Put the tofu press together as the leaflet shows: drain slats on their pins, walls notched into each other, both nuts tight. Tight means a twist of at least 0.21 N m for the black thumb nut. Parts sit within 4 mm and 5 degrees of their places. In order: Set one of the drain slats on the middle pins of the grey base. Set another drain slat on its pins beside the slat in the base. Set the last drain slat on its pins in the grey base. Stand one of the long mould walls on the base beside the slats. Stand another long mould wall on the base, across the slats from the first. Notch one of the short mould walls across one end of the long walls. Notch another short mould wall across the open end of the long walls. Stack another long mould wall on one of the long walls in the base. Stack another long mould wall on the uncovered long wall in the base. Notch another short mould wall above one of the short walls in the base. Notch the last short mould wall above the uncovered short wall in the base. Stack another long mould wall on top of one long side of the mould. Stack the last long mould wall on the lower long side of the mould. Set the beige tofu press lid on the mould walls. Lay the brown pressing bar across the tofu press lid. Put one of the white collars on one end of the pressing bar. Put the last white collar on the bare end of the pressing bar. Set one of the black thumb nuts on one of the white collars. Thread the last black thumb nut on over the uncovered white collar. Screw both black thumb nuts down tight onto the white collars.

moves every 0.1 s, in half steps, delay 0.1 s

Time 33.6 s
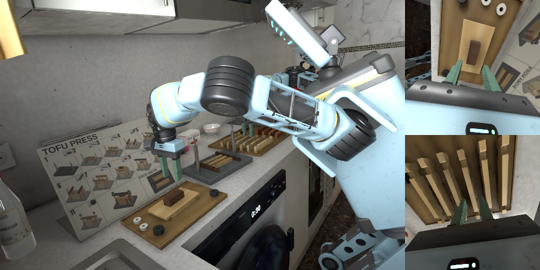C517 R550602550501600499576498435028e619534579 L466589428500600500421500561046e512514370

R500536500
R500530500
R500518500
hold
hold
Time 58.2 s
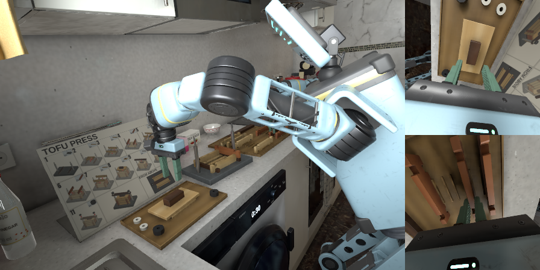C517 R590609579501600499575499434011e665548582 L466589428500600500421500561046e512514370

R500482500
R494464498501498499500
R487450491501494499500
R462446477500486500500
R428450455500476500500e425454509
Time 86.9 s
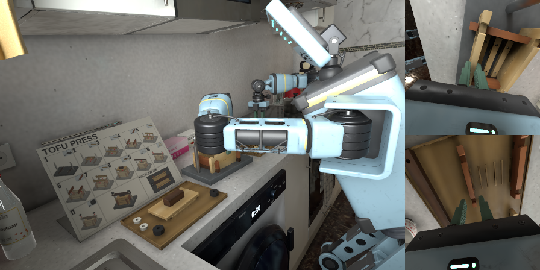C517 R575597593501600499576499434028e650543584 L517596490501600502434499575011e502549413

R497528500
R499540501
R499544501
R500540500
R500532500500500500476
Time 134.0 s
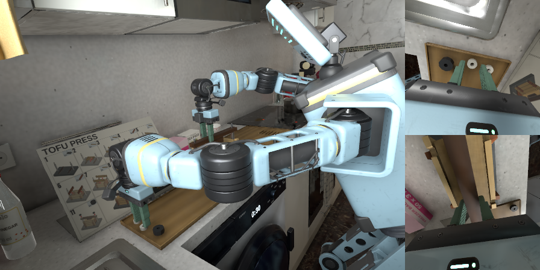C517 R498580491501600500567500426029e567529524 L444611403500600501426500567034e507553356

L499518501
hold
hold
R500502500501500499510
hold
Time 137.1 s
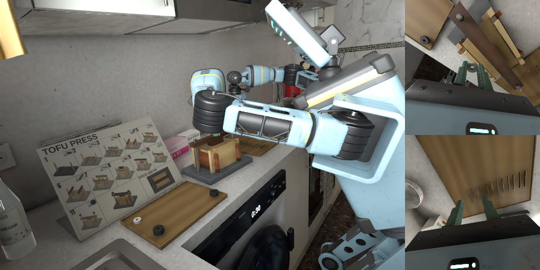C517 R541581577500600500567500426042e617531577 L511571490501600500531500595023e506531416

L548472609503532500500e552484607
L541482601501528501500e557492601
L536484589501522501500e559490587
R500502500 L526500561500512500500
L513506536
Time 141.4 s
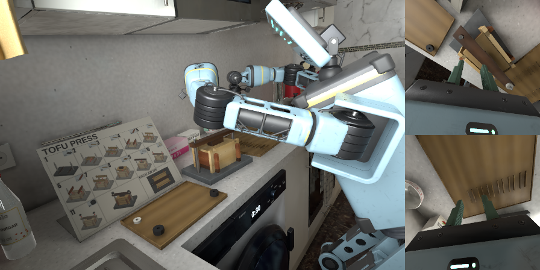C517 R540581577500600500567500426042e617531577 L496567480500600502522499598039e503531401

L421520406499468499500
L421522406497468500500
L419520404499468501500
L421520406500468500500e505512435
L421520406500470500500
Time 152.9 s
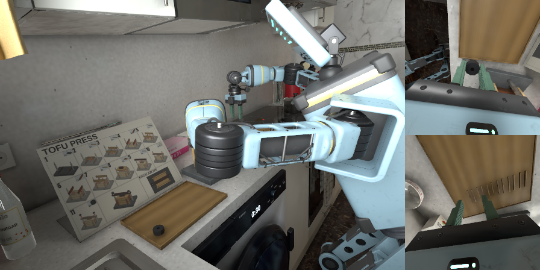C517 R540581577500600500567500426042e617530577 L501589445500600500440500580029e503540370

L530440604500556500500e489464608
L529456609501556499500e497466609
L529466612501558499500
L531472610501558501500
L532476611501558501500
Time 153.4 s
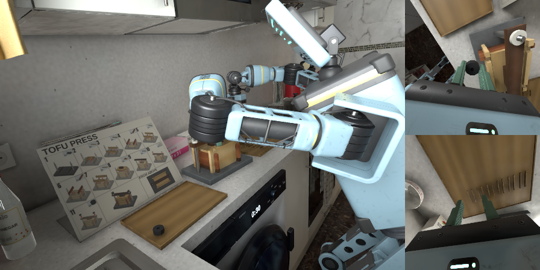C517 R540581577500600500567500426042e617530577 L509576474500600500489500599029e502532400

L532476614501558499500
L533474620501556499500e539486615
L533474620501554501500e552482619
L532474611501548501500e560484610
L529478600501540501500
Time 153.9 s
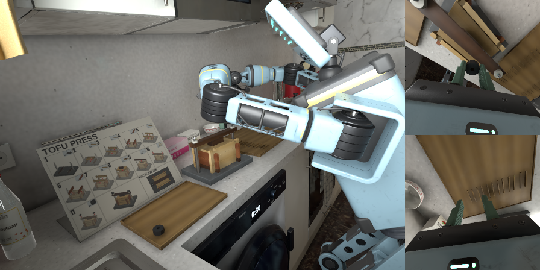C517 R540581577500600500567500426042e617530577 L517570502501600500536500593029e511530426

L518484573501524501500
L511490545501510501500
L504496520
hold
L497500500
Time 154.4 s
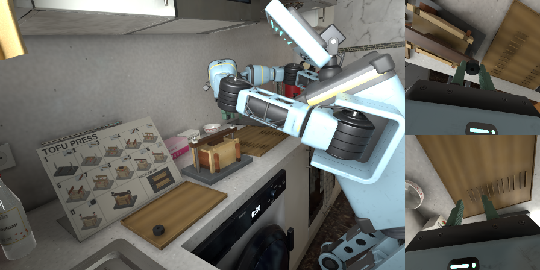C517 R540581577500600500567500426042e617530577 L523566520500600500554500584029e523528444

hold
L501500499
L511502494
L519504488
L520508486
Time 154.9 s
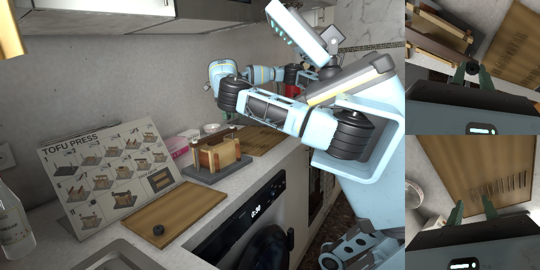C517 R540581577500600500567500426042e617530577 L524566519500600500554500584029e521528442

L518510489501500499500
L511510494
L503512497
L500514500
L500514500
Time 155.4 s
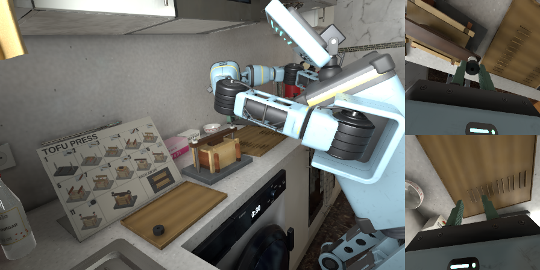C517 R540581577500600500567500426042e617530577 L527569517500600501554499584029e519530440

L500514500
L500516500
hold
hold
hold
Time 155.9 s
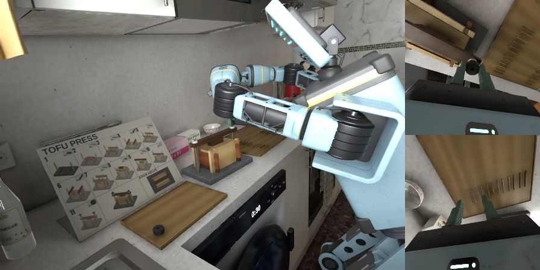C517 R540581577500600500567500426042e617530577 L527572517501600501554499584029e519532440

L500500500500500500511
hold
hold
hold
L500494500
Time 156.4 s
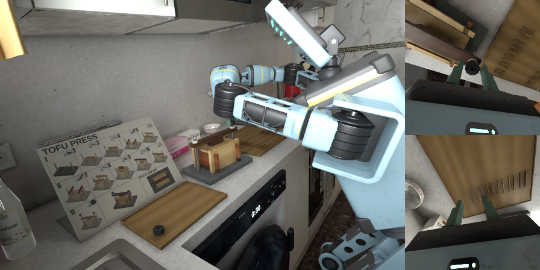C517 R540581577500600500567500426042e617530577 L527572517501600501554499584040e518532440

L500482500
L497466495
L492452485500498500500e502470486
L476460457500492500507
L453488421500482500500
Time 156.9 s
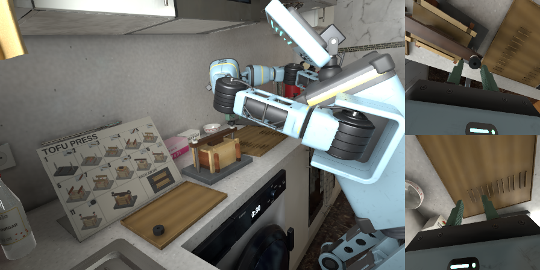C517 R540581577500600500567500426042e617530577 L526564514500600501553499585040e519528439

L439514395499476499500
L434528388499472499500e442516384
L438532389500470500500
L440534390500468500500
L440536390499468499500
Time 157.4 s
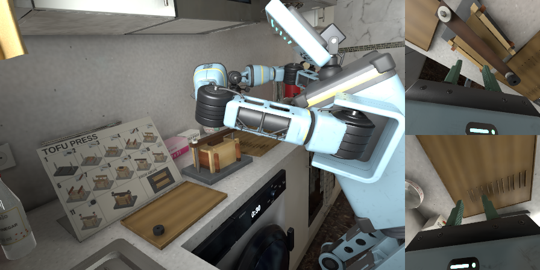C517 R540581577500600500567500426042e617530577 L510569487500600502531499595047e505530413

L437534390499468499500e482524391
L437534390497468500500e492520389
L437534390499466501500e498520397
L438534392500466500500e507524396
L438536392499466499500
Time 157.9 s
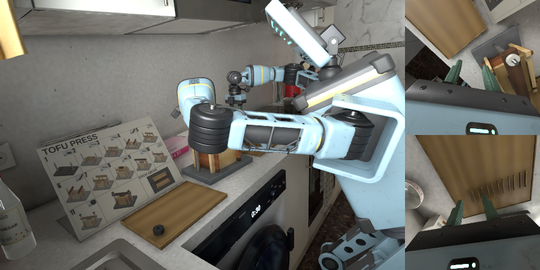C517 R540581577500600500567500426042e617530577 L492578457500600501500499600047e501537383

L438536389499466499500
L440534390500466500500
L437534390499468501500
L438534392499468501500e528518429
L438536392500470500500e530512436
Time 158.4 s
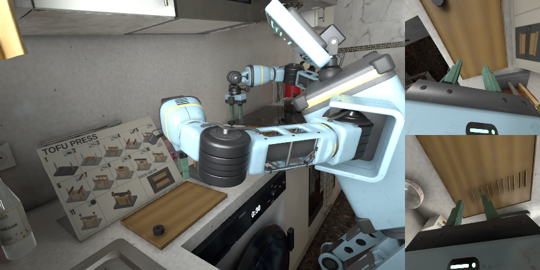C517 R540581577500600500567500426042e617530577 L475588427500600501470499595047e506544358

L438534392500472500500
L442532397500474500500
L446530404499476499500
L457522425499484501500
L472516451499492501500
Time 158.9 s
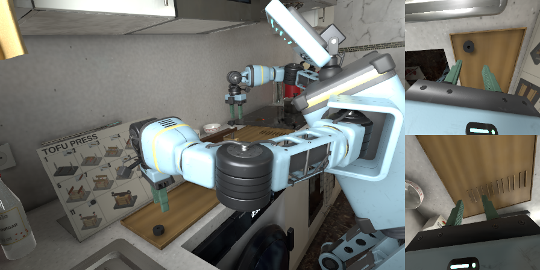C517 R540581577500600500567500426042e617530577 L459597398500600501447499585047e514549344

L484510473
hold
L499500499
hold
hold
L501508501
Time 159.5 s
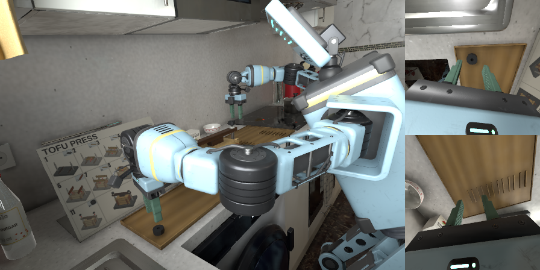C517 R540581577500600500567500426042e617530577 L456598395500600500446500584047e515550343

L503520503
L503534503
L501542501
L501542501
L500538500e501504499
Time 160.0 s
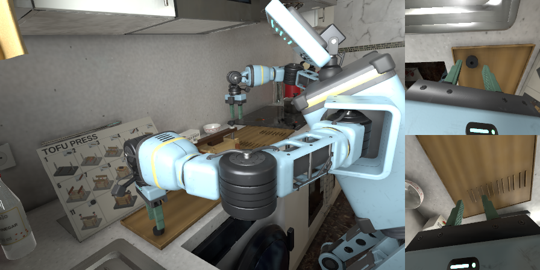C517 R540581577500600500567500426042e617530577 L457606395500600500446500584047e515552343

L500530500
L500522500500500500460
L500514500500500500460
L500504500500500500460
L500500500500500500470
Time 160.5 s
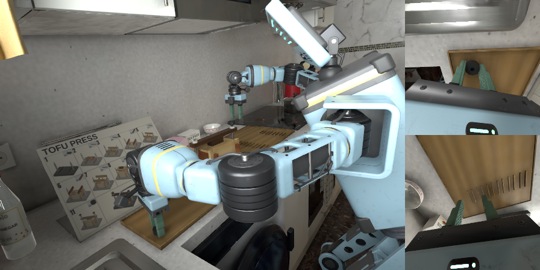C517 R540581577500600500567500426042e617530577 L457612395500600500446500584030e515553343

R500498500 L500498500
R500490494500496500500 L500490500
R496482486500492500500 L500476500
R489478458500476500500 L503458505
R485478430500458500500 L505444515500504500500
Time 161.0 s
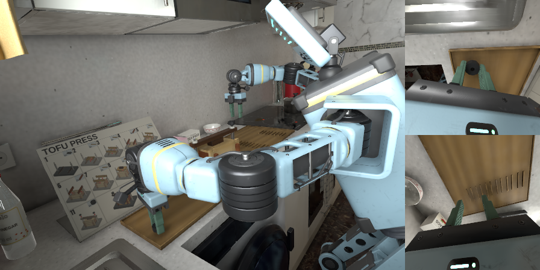C517 R540578575500600500571500429042e616529576 L457609395500600500446500584029e515552343

R481476413500444500500 L511430542500514500500
R481476410500436500500 L518422570500524500500
R479478412499434499500 L524426594500530500500e470466551
R479478415499434499500 L527438605500534500500
R481478413500434500500 L531450610500536500500
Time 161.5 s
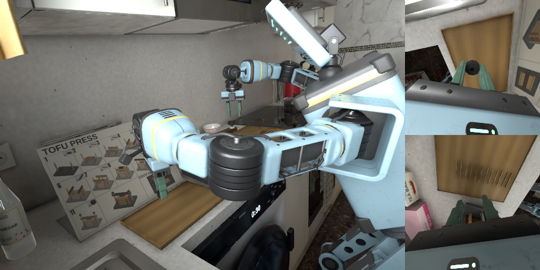C517 R534571549501600500599499484042e607526571 L463588415499600500466499594029e509545353

R482478415500434500500e458482468 L532458611500536500500
R479476412500434500500 L532460614501538499500
R479474409500436500500 L531462616501538499500e477472586
R481476410500442500500 L531462616500536500500
R483480420499452499500 L531462613500536500500
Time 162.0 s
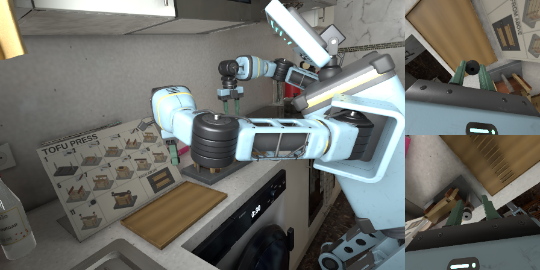C517 R529565526501600501591499542042e595522561 L471578446500600500500500600029e502538376

R488484441499470499500 L532462617500536500500
R492492464 L531464616501532501500
R495496485 L530466607501528501500e509474599
R498498496 L527470593500524500500e515476588
L518478567500514500500e514482569
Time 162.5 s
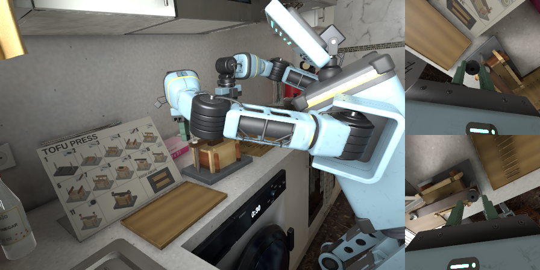C517 R526562517501600500584499554042e590521556 L479569473500600500526500597029e502534398

L511486539
L504494517
hold
L500500500
hold
R500502500 L503500500
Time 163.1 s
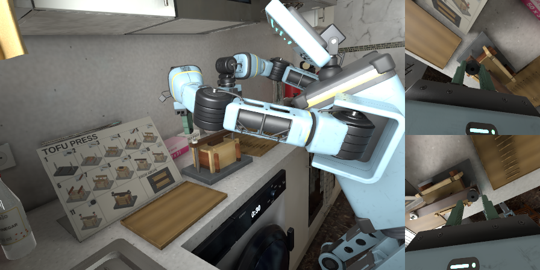C517 R527562517501600500584499554042e590521556 L481566480500600500530500595029e504531409

R501510501 L510504498
R501518501 L518506495500502500500
R501528501 L519508493
R501536499 L515510495
R501534499 L507512498501500499500
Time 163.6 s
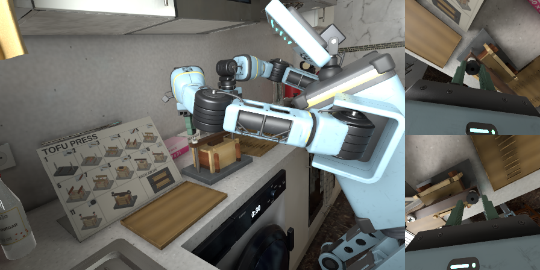C517 R527567517501600500584499554042e590524558 L485568479500600500531500595029e503532406

R500524500 L503512500
R500512500 L500512500
R500504500 L500514500
Re504490498 L500514500
L500514500
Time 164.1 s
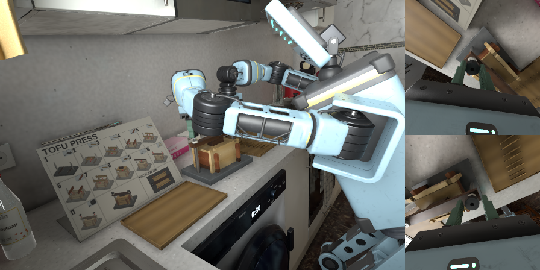C517 R527572517501600500584499554042e590525558 L486571479501600501531499595029e503534405

L500508500
hold
hold
R500500500500500500460
R500500500500500500460
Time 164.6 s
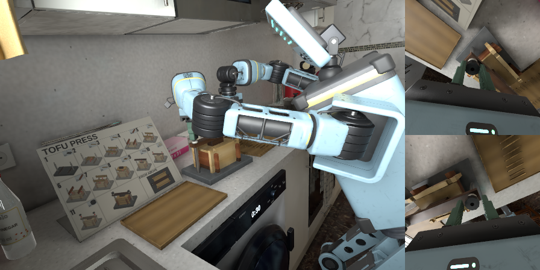C517 R527572517501600500584499554042e590524558 L486572479501600501531499595029e502535405

R500500500500500500466
L499502501
R501500501500524500500 L499502501500524500500
R501500501500568500500 L499502501501568501500e499500501
R501502501501600499500 L501502501501598501500
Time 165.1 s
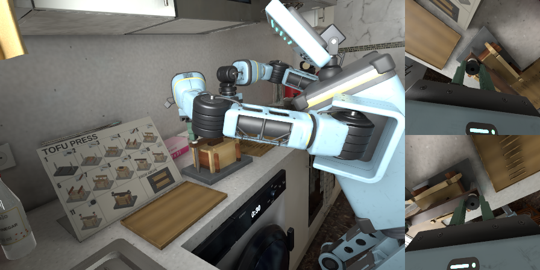C517 R527572517501600500591499542031e591523558 L486572479501600501543499590029e502535405

R501502501501610499500 L500502500501610501500
R501502501501612499500 L500502500501612499500e499506501
R501502501501610499500 L499502501501610499500
R501502501501610499500e506474490 L499502501503608500500
R500502503501610499500 L499502501503610500500
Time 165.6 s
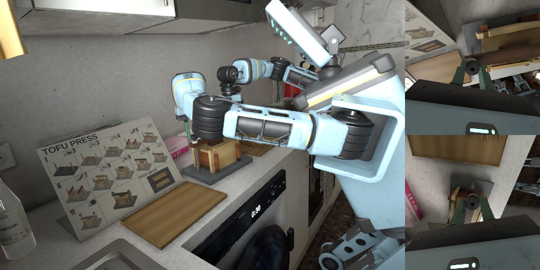C517 R527572517501600500589499454031e592519557 L486573479501600500598499521029e502536405

R500502503501612499500 L499502501501612499500e500504500
R500502503501610499500 L499502501500610500500
R500502503501610499500 L499502501500610500500
R500502503501610499500e506472484 L499502501501610499500e501496499
R500502503501610499500 L499502501501608499500e502486494
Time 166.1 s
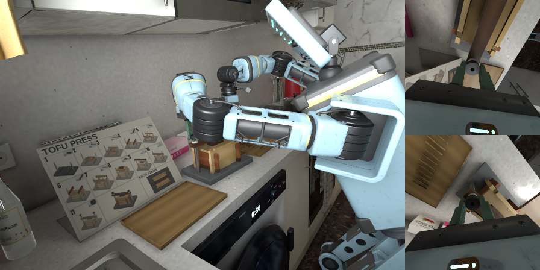C517 R527572516501600500497500400031e593512553 L486573479500600500561500421029e502537406

R500502503501610499500 L499502501501610499500
R500502503501610499500 L499502501501610501500e499500501
R500502503501610499500 L499502501501610501500
R500502503501612499500e506468476 L500502503503610500500
R500502503501610499500 L500502503503610500500
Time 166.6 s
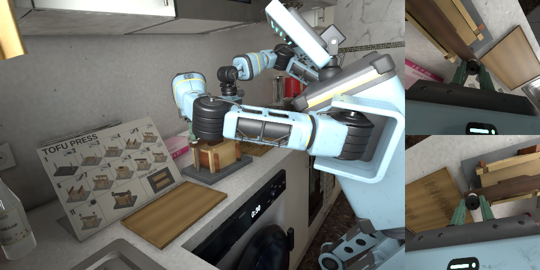C517 R527572516501600500413501451031e595504548 L486573479500600500464500407029e502537406

R500502503501610499500 L500502503503610500500e499504499
R500502503501610499500 L500502503501612499500
R502502504501586499510 L500504503501586499510
R502502504501542499508 L500502503501542499500
hold
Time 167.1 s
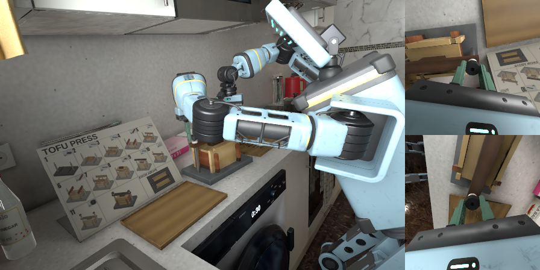C517 R527572517501600500407501537039e596499543 L486573479500600500405500469039e502538406

R500500500500500500500
R500500497500474500500e495516517 L500500500500474500500
R500500497499430499500e487554550 L500498500500428500500e502478494
R499500501499400499500e485572559 L500500500500394500500e505470491
R499502504500392500500 L499500501500382500500
